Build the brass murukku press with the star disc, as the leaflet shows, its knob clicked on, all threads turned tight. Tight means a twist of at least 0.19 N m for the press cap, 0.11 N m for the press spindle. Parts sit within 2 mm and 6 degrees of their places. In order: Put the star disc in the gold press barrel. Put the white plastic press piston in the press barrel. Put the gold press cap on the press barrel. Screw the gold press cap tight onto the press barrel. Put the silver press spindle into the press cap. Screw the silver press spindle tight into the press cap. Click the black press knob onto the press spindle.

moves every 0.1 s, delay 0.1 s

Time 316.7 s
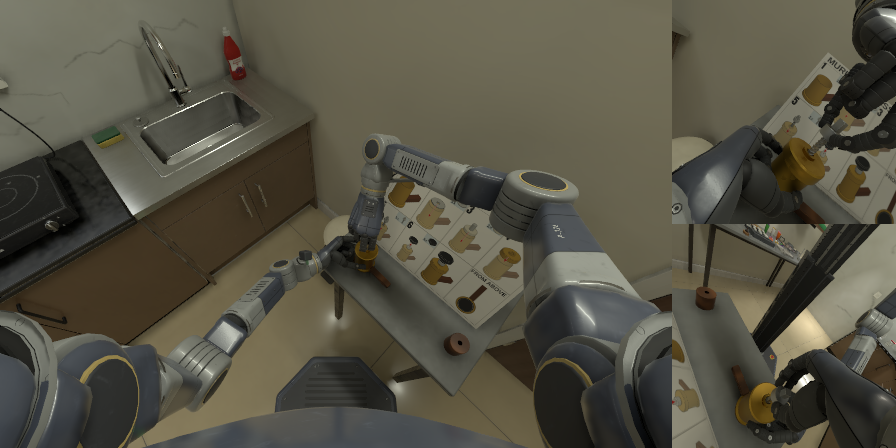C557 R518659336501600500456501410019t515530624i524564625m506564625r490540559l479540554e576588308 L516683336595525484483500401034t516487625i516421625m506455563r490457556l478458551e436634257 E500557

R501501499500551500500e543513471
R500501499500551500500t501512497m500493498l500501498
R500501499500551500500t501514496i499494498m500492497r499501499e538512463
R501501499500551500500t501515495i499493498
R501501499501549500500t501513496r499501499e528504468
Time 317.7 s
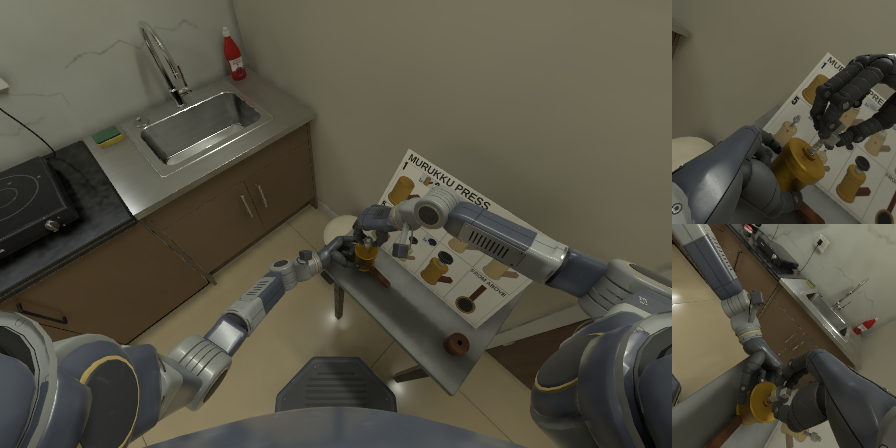C557 R518659335500600499420500560019t515531624i524564625m506565625r490543556l478542551e602603276 L516683336595526484483500401034t516487625i516420625m506455563r490457556l478458551e436634258 E500557

R500501499500544500500t501514496i499493498m499491497
R500501499500547499500t502515495i498492498m499490496
R500501500500550499500
R500501500500551499500
R500501499500552498500e449525505
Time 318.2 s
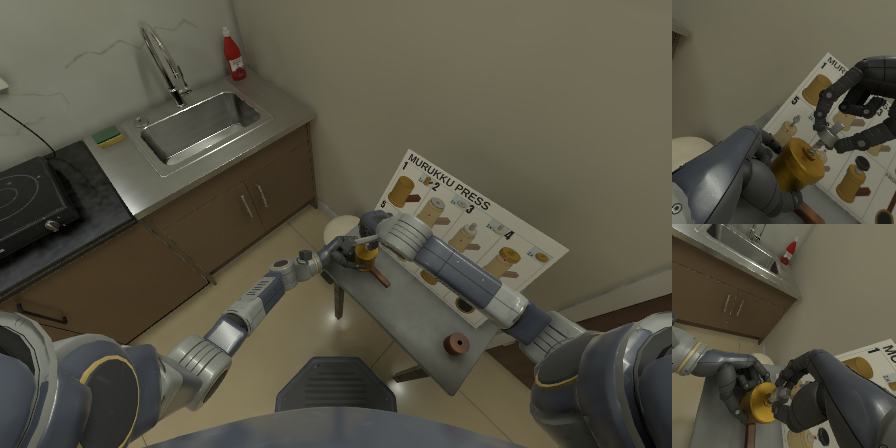C557 R517660336498600500497500600018t515530624i523563625m506564625r490543556l478542551e581625264 L516683336595526484483500401034t516487625i516420625m506455563r490457556l478458551e436634258 E500557

R500501499500550498500i499494498m500492497
R501501499500544499500t501515496e465503524
R501500499500537499500
R501500499500529499500t500515496
R500500498500520500500t500510497i499496499m500495498
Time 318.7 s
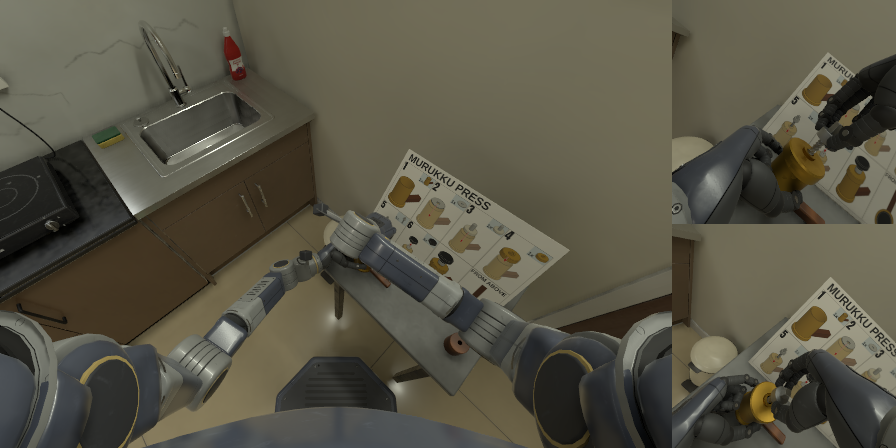C557 R518660336500600500567500575019t515530624i524563625m506564625r490543556l478542551e564628274 L516683336595525484483500401034t516487625i516421625m506455563r490457556l478458551e436634257 E500557

R501500498500509500500t500503500i500499500m500499500 Lt502474495i502525495
R501500499t500499500i500501500m500501500
Rt500498500i500503500m500502500
R500500499500496500500t500497500i500504500m500504500
R500500499500489500500t500495500i500506500m500506500r500499501l500500501
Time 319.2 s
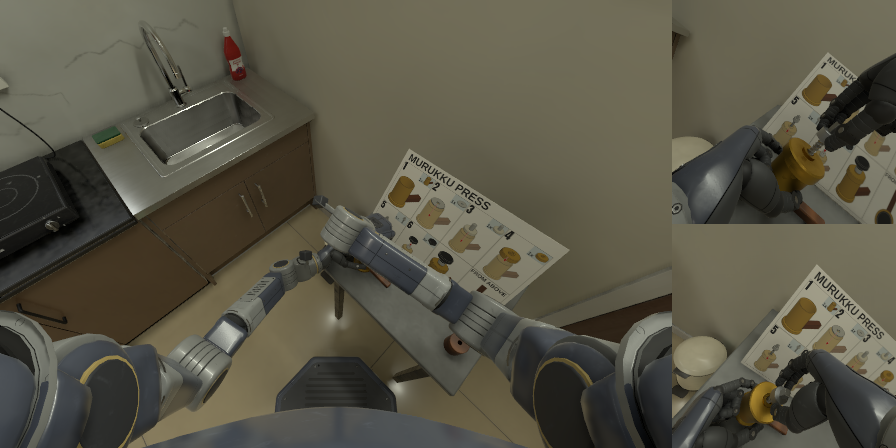C557 R518660336500600500571500570024t515527624i524566625m506566625r490543556l478542551e562627275 L516683336595525484483500401034t516487625i515421625m506455563r490457556l478458551e436634257 E500557

R500500499500481500500t500494500i500506500m500506500r500498504e514502488
R500499499500472500500r500499503l501498505
R500499499500464500500r500499506l500499503e525503475
R500499499500456501500l501497504e532498475
R500500499500451501500r500500504l501498503e541489482
